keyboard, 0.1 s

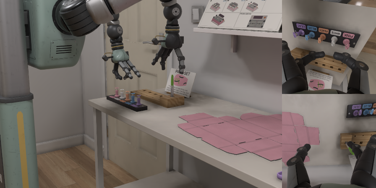R 129 249 1527, 0 100 -1, -56 1 83, 103, tips 0 -62 146, 23 103 129, 0 59 147, -23 103 129. L -89 337 1728, 16 98 -12, -60 19 78, 20, tips 0 20 129, 23 -102 129, 0 -18 131, -23 -103 129. Base. Camera 448, 0 23 97, 100 1 0

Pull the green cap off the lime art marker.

R> d1 f3 w20 x15 thumb 0 2 0 middle 0 -3 0 L> d3 r5 s1 k3 q2 l3
